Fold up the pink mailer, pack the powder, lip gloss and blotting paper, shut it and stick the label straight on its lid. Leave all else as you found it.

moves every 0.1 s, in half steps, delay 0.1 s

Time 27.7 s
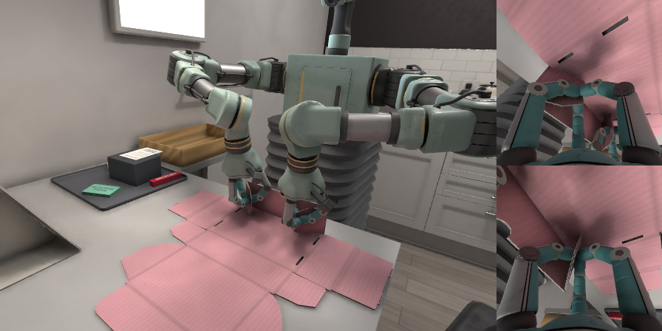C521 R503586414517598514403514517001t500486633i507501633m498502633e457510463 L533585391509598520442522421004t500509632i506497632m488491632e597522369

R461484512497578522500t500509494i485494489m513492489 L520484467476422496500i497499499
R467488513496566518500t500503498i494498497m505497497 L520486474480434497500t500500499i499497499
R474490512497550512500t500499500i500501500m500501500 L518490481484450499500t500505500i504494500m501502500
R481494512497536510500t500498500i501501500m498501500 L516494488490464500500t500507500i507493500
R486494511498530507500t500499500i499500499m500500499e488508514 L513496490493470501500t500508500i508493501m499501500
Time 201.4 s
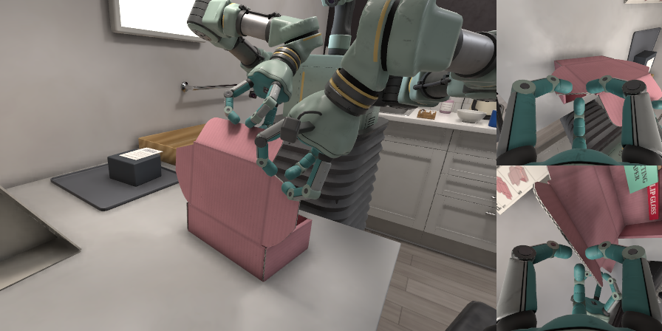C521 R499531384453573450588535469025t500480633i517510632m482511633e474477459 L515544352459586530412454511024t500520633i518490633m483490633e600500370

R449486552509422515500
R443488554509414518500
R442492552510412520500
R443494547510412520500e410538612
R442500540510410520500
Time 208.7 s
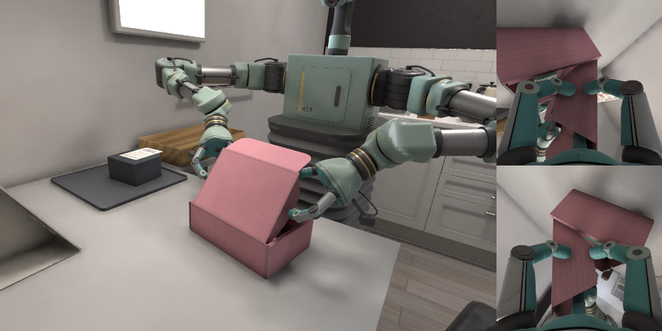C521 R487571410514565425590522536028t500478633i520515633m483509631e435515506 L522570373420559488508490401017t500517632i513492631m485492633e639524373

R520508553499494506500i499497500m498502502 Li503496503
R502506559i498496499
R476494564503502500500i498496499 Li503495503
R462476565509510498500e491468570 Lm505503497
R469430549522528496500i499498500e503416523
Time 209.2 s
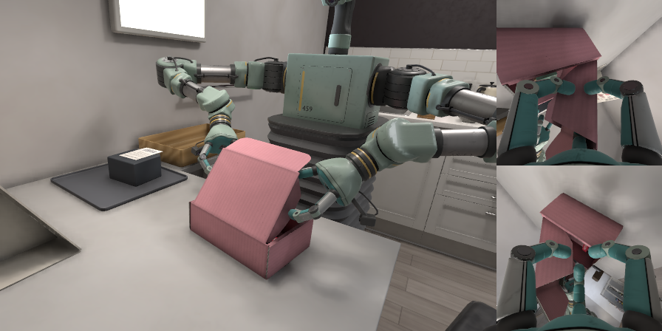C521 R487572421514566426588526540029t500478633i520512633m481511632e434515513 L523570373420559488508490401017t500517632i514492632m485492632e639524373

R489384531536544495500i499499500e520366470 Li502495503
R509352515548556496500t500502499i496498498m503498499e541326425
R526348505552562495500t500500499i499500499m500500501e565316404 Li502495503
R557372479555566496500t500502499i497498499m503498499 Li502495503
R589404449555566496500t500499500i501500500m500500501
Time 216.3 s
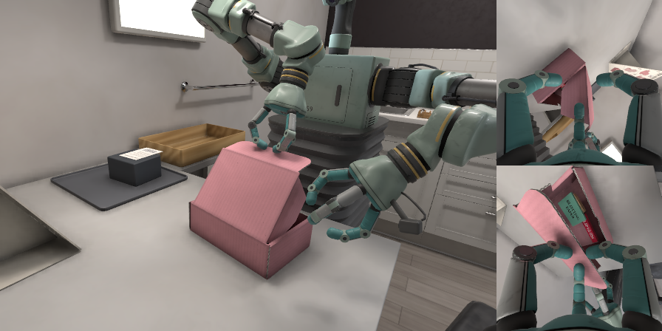C521 R515549403475593473595518476024t500480633i517510633m482510632e477472460 L532564357428569513452465419059t500537639i533481639m467481639e640510372

R500498503 L422484474506528498500t500502503i502499503m498499503
L422492494506526498500t500504503i505497504m495497504
Rt500499500 L419500512506526498500i501499501m499499501
L418508531506526498500t500506502i505497502m495497502
L416512542506526498500t500500501i499500501m501500501
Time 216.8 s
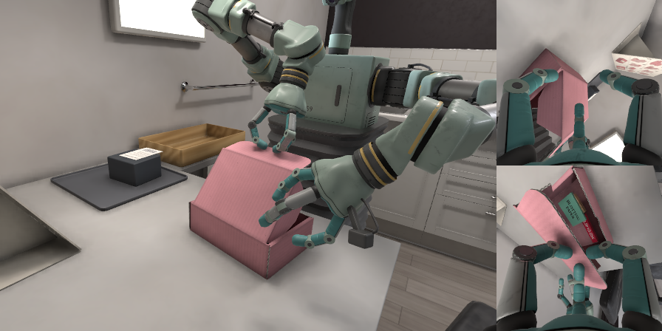C521 R515549403475593473595519476024t500480633i517510633m482510632e477471460 L515561353434569531436471429073t500544645i539478646m461478645e616512368

L417516549506526498500t500506501i505497501m495497501
L415516550506526498500t500501500i501500500m499500500
Rt500500501 L416516552505526496500t500507500i506496500m494497500
Ri500500499 L416518552505526496500t500501500i501500500m499500500
L426518552505524496500t500506500i505497500m495497500
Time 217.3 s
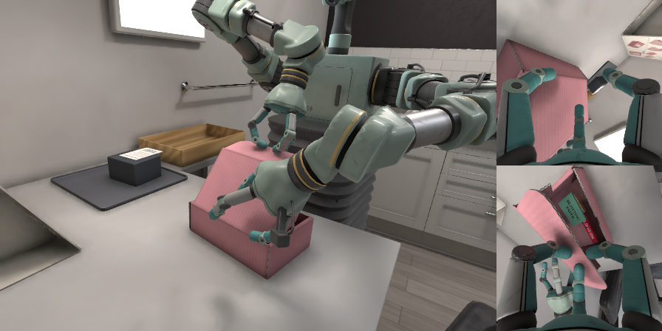C521 R515549403475593473595518476024t500480632i517510633m482510632e477471460 L498565362443568546423475442082t500549647i542476647m458476646e593515370

L445520553503518498500
L469520552502512499500
L491522550
R502506503494500505500t500499501 L502516539
R502516503485498514500 L506508524
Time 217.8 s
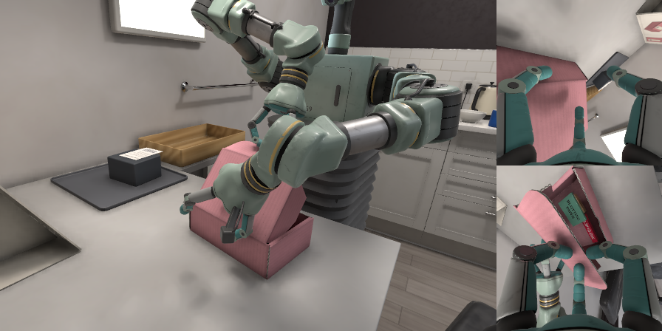C521 R515549403475593473595518476024t500480633i517510632m482510632e477471460 L487570373451568555415478452093t500555647i547473647m453473647e578519374

R502524503482498516500
R498528501i500500501
R496528498
R490528493
R490522493t500499501
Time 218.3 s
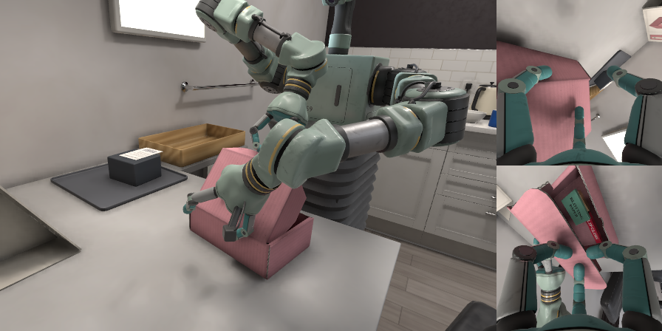C521 R515553403468588466594524475024t500480632i518510633m482510632e480472457 L488571376451568555415478452093t500555647i547473647m453473646e580520373

R492512493m500500501 Li501499500
hold
R497500500
hold
Li500498500
R498502501t500498502 L501498504
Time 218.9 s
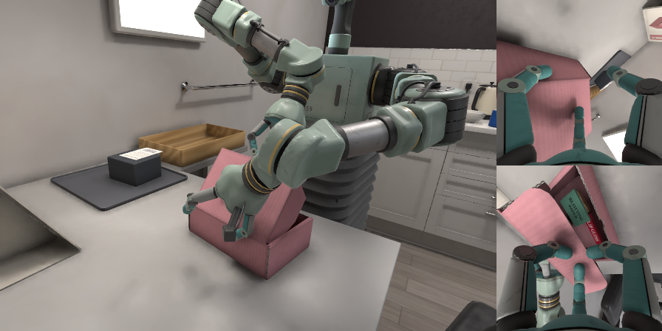C521 R514556402468588466594524475023t500480632i517510633m483510632e479474456 L488571376451568555415478452094t500555647i548474647m453473646e580520373

R500512503m499500502 L502498509496504501500
R502522503502500499500 L503498510490508500500
R504530505503500498500m499501502 L505498514486512501500i500497500
R504534505m498501501 L505500514484512502500
R502534503502500496500m498502501 L507500515482512503500
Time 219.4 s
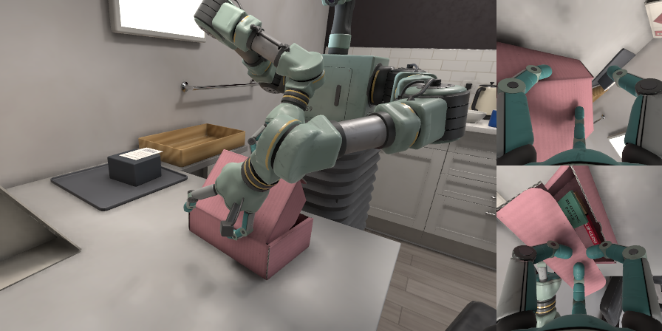C521 R515559403469589466594523475023t500480633i517510633m484509633e479476455 L488571377453570553413474457093t500555647i548473647m453474646e580518373

R501536502502500496500 L505500514484512502500i499497500m499498500
R500534500505500496500 L504500512488508501500
R498532501505500496500 Lm498495501
R498522501t500499501m498501501 Lm498494501
R497514500 Li499497499
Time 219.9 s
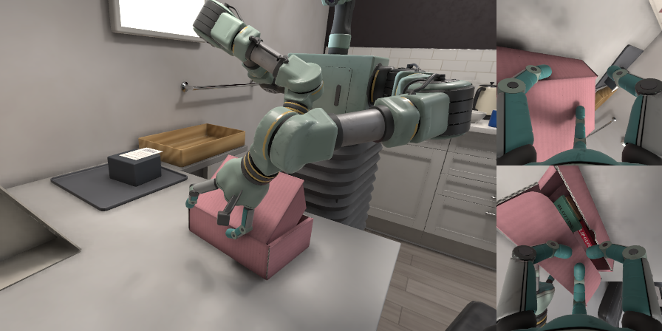C521 R516566403470590468594522475025t500480633i517510633m483510633e479481453 L489571378455574550411469465093t500555647i548473647m453475647e581516373

Rt500499500 Lm499495500
Li498496500
Rm498500501 Lm499495500
Li498496500
R496508498498500501500 L503500508494500499500i498496500m498495499
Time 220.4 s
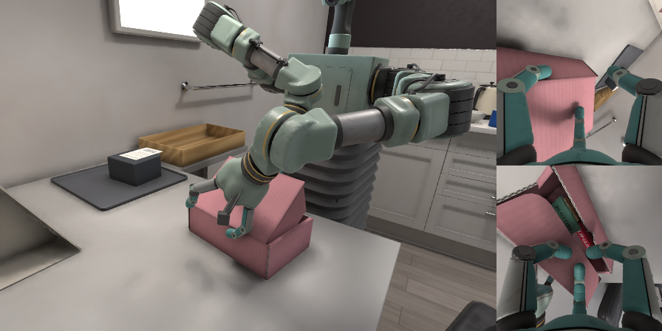C521 R516567403471590468594522475025t500480633i517510633m483511633e479482453 L489571378455574550411469465094t500555647i548473646m453473647e581516373

R496516501495498504500 L504502512487504500500
R498524504492498506500 L505504516480506500500e503480498
R499526506492498506500m498499500 L505506516477508500500m499494500
R499526506492498506500 L505508516476508498500i497496500
R499526506494498505500t500499501m499499500 L503510518474506500500m498492501
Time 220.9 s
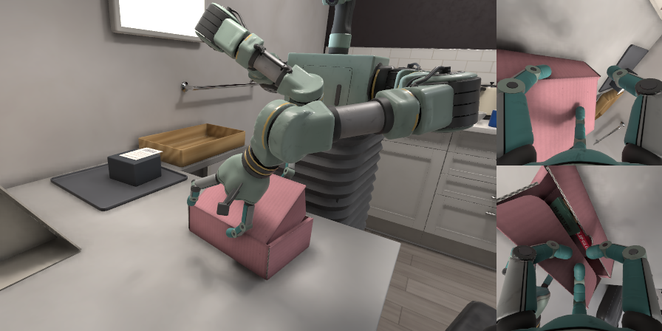C521 R516571404467588464594525475025t500480632i517510633m482511633e480483451 L489571379455578543411465472094t500555647i548473647m453475646e582513372

R501526504494498502500 L502510516479504499500i497496500
R501524504496500501500 L503510513m498490501
R501524504m499498500
R501524504 Lm498489501
R501520504
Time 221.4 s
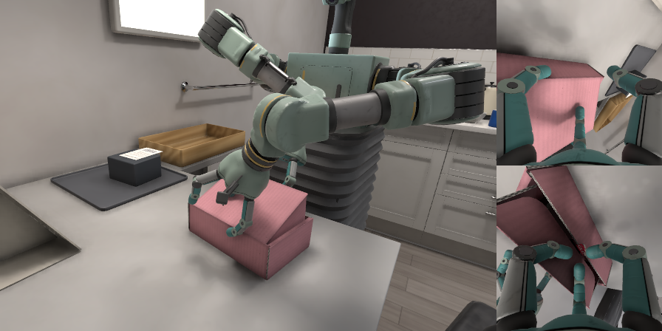C521 R517576405465585461593526474024t500480633i517510633m482510633e483487448 L489572380456582536410462478094t500555647i548472647m453474646e583510372

Li497496500m498490500
Rm499499500
Li497497500
Lm498493499
hold
R498496504 L503506508497502500500
R513486520 L501510512482502499500m498494500
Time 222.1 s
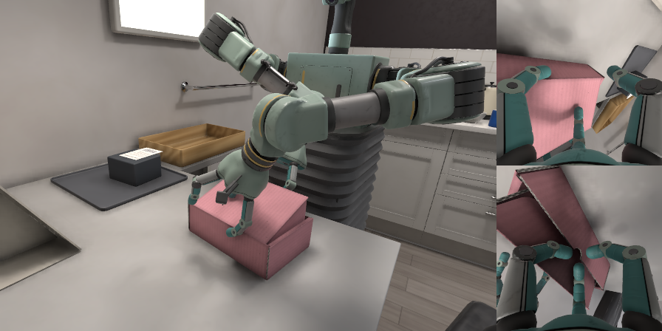C521 R518578406465585461593526475024t500480633i517510633m482510633e483489447 L489572380456583536410462478095t500555647i548472647m452471647e583510372

R526476533t500498501 L498514514467502500500i496497500
R524476532 L495520514454500500500i497498500m499494500
Rt500500499m501500500 L491518512453498501500m500496500
Rt500501499m501501500 L495512509466498501500m501499500
R491494507502500499500m500501500 L496500505480498500500i501501500m502501501
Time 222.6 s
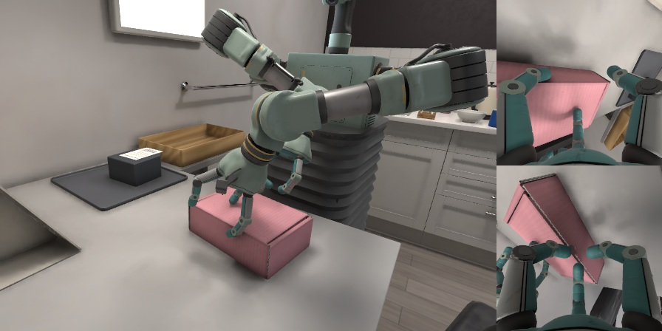C521 R521576410466586461593526475025t500479633i517510633m482509633e485487447 L489575381457588518410459487097t500555647i545470647m450467646e582504373

R454480525509500493500 L502476493i502503500m503502501
R413462547517500487500t500499500i501500499m499501500 L505446481t500496500i497505500m505504501
R383448565523500480500 L509416475t500489500i491508498m510508501
R386446568523500480500i501500500 L511408479t500490500i490507497m509509500
R422462550515500486500 L511432489t500489495i490507492m509508497
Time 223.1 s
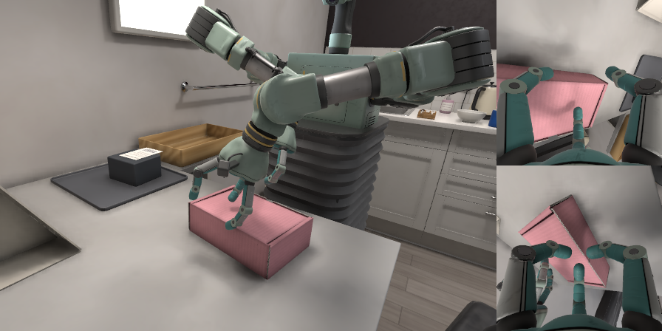C521 R510571416471590468595522476026t500479633i518510632m482510633e470484458 L489568378457590510410458490086t500550647i542475646m454471647e583497374

L508462494t500490491i488507488m510507492
Lt500488488i490506490m511506488
Lt500488490i491505494m511506489
Lt500492495i492505498m510506494
R500496503 Li489506499m509505497
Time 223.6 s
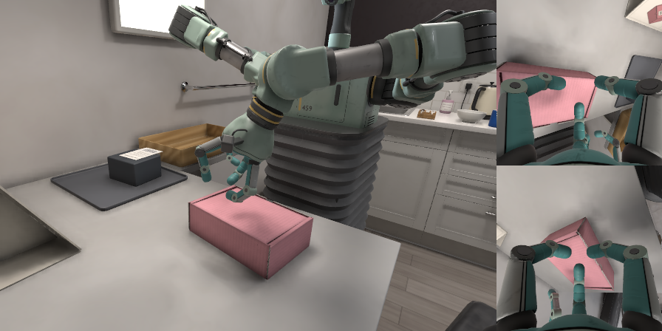C521 R501567423477594474596517478027t500479633i518510633m482511633e459482470 L490560376456589510410457490046t500531634i525486633m472483635e585493374

Lt500498500i490506500m510506499
L501498504t500497500i495502500m510506500
Lt500495500i497502500m504503500
Lt500491500i498501500m504502500
Lt500498498i497502498m503501498
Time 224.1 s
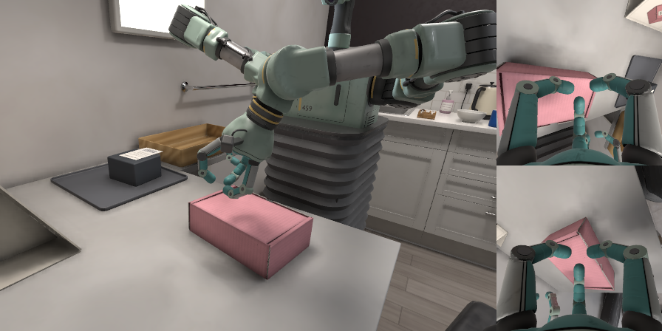C521 R500566423477594474596518478027t500479633i518510633m482511633e459482470 L490560377456589510410457490023t500524633i515492633m485491633e585493374

Lt500494495i490506493m511506493
Lt500496500i500500501m501501500
Li503498502m498499502
Lt500500502i504498503m496498503
Lt500499501i502499501 B496505491
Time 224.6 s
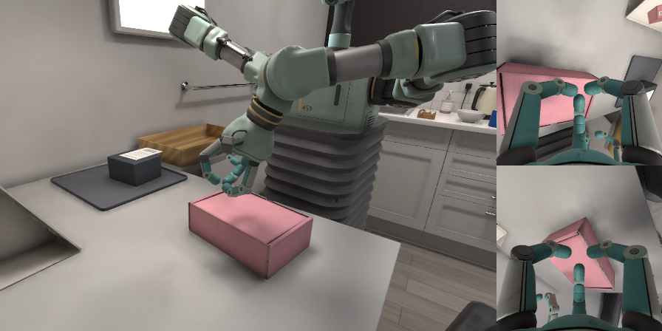C521 R500566423477594474596518478027t500479633i518510633m482511633e459482470 L490560376456589510410457490012t500516632i511494632m489494631e585493374

B488515475
B480526456
R512494503 Lt500499500 B475534443
B472538437
B473537439
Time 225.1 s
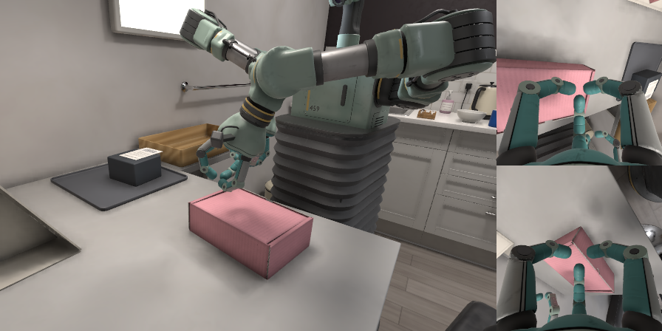C521 R503566431474594477593517467027t500479633i518510633m482511633e469481482 L488560387458590514409458500014t500515633i513493632m488493632e583492373

B477532448
B484522463
B492511481
hold
hold
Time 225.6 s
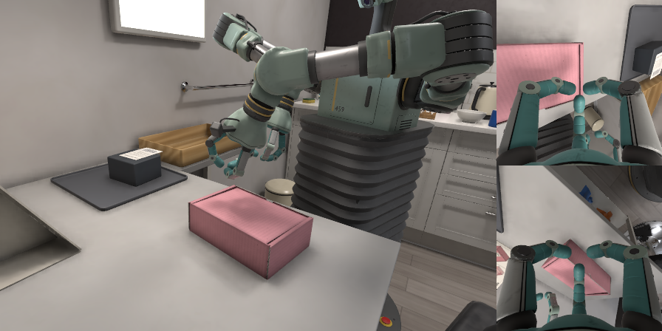C521 R512566442470594482586518453027t500479633i518510633m482511633e484482499 L490560400460589521411457514013t500515633i513493632m488493632e579493373

hold
hold
hold
hold
hold
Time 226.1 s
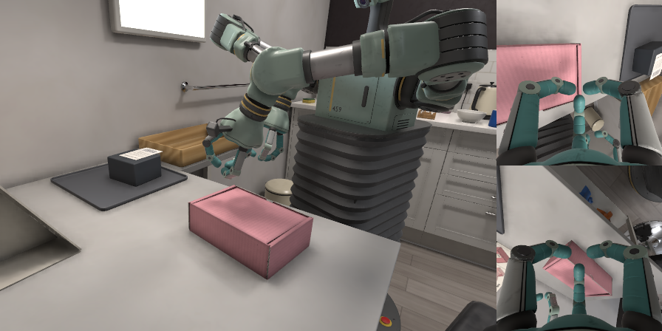C521 R511566442471594482586518453027t500479633i518510633m482511633e484482499 L489560401461589521411457514013t500515633i513493632m488493632e580493372

hold
hold
hold
hold
hold
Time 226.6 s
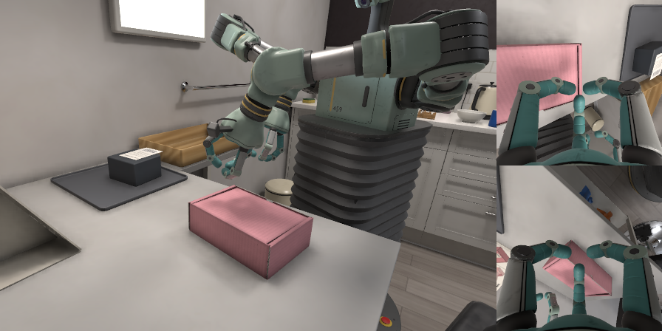C521 R511567442471594482586518453027t500479633i518510633m482511633e484482499 L489560401461590521411457514013t500515633i513493632m488493632e580493372

R454494523495490504500 L520498477510480487500
R406492545492478509500 L538500451519460475500
R368490564489470511500 L549500429527444466500
R359490573489466511500e457514677 L553500428530440464500
R359490573489466511500e470520680 L557500426532438463500
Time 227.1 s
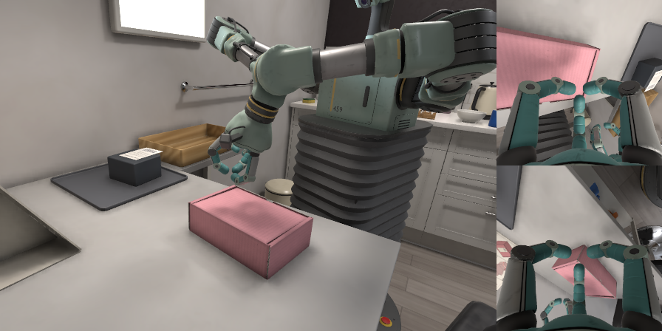C521 R496566449469592474591520463027t500479633i518510633m482511633e479482513 L495560392468592523405470490013t500515633i513493632m488493632e582493371

R360490570489466511500e484526676 L558500425532438463500
R361490569487466513500e497534666 L559500422531440461500
R361494572487468513500e503560662 L556502422531440461500
R364500580485474514500e513570654 L556502422531440461500
R370508587481480515500e522584643 L553502428529442465500
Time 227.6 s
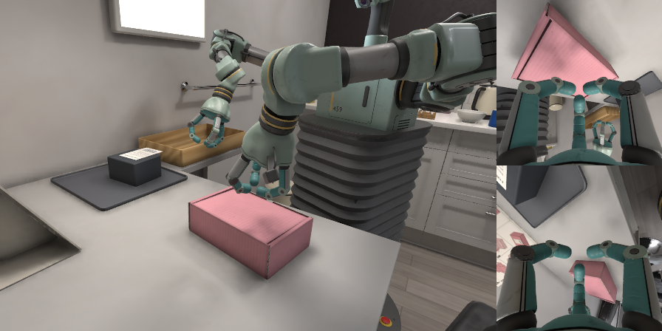C521 R466564464471586458596525484027t500479633i518510633m482511633e476488551 L507561376482593533417503445013t500515633i513493632m488493632e586494368

R377514595478486514500e533582634 L539500449519460475500
R381520602477488516500e540574621 L523498474510478487500
R384522605475490517500
R386526601477492516500
R402540576480494513500
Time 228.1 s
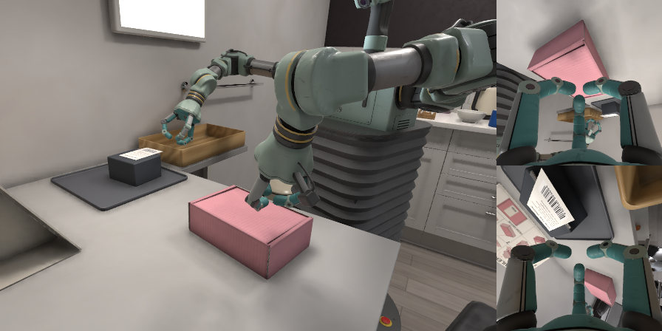C521 R440568484468575442594532489027t500479633i518510633m482511633e483504580 L512561368486591540433521429013t500515633i513493632m488493632e587497367

R420550547486496511500
R446546522491498507500
R466532508495498506500
hold
Ri508501503
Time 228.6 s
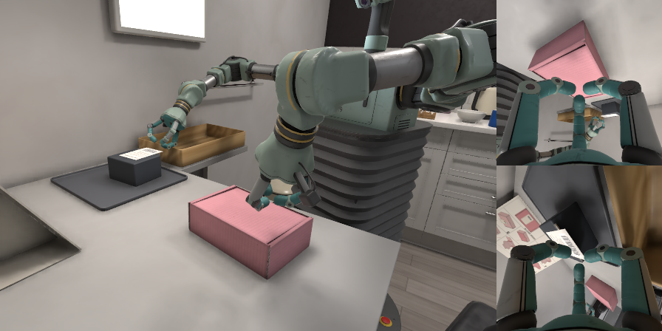C521 R426574492465567435592537488023t500479633i511511630m482511633e486511584 L513561367486591540433521429013t500515633i513493632m488493632e587497367

R496522501498500501500i510501504
Ri511502504
R498520501i513502505
Ri516499505
Ri517499505
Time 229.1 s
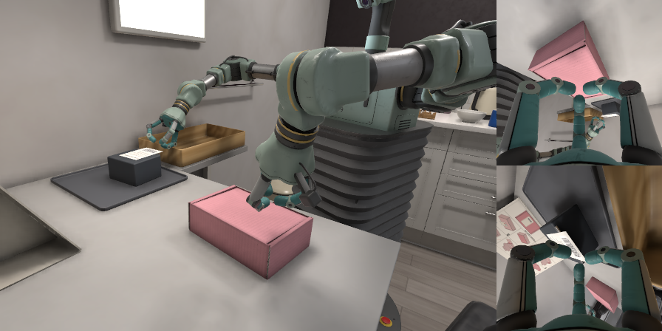C521 R425574492465568436592536488023t500479633i510513630m482511633e485511583 L513561367486591540433521429013t500515633i513493632m488493632e586497368

Ri518498505
Ri517500505 L497498502
Ri517500505
Ri518499505
Ri518499504
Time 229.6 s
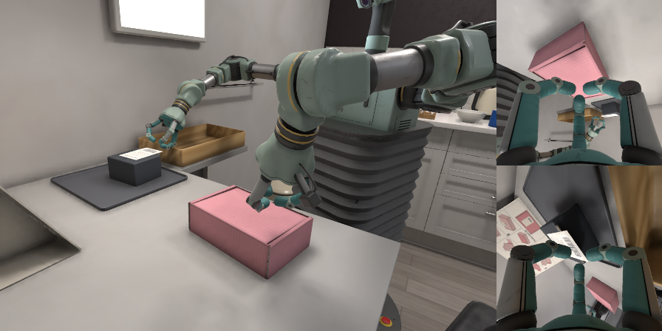C521 R425574491464568436592536488025t500478633i515511632m482511633e485511583 L513561367486591540433521429013t500515633i513493632m488493632e586497368

Ri518499504
Ri518499504
hold
R503516508498496501500
R505502504505496496500i517501503
R501498494514496492500
R495502481521496488500i514502502e472476448
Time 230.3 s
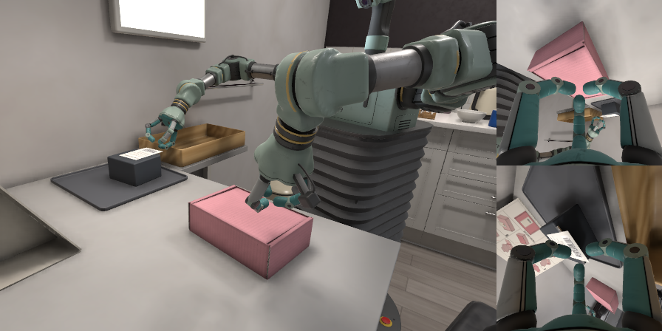C521 R424574491466571438593535489029t500478633i523507634m482511633e485510583 L512561367486591540433521429013t500515633i513493632m488493632e586497368

R492508471520498490500i509504502e466478433
R494514469514498495500i503503501e471484439
R495516471504500499500t500501500i498502500
R496512478495500504500i494501499
R496508485491500505500i493500499
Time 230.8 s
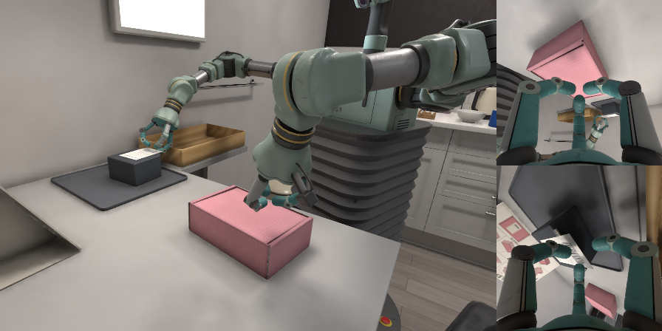C521 R422577486470579446595531493034t500479633i531511635m482511633e480506573 L512561367486591540433521429013t500515633i513493632m488493632e586497367

R498506491i492499498
R501502494495500504500i492499498
R502498496497500502500i494499498
Ri496500499
Rt500499500i498500499m501500500
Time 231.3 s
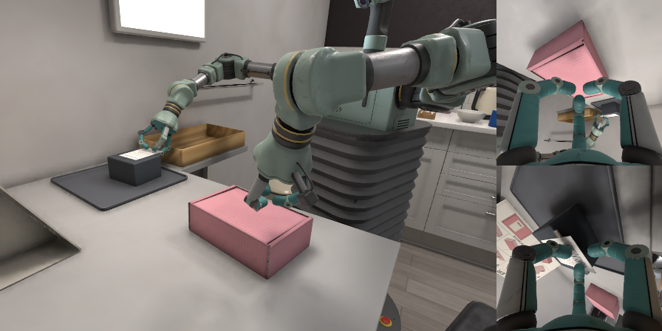C521 R421578485469575442594533492027t500479632i520510633m482511633e479508572 L512561368486591540433521429013t500515633i513493632m488493632e587497367

Rt500501499i496498498m504498498
Rt500499500i499500500m500500501
Rm499500500
Rt500500501m498501501
R506496498
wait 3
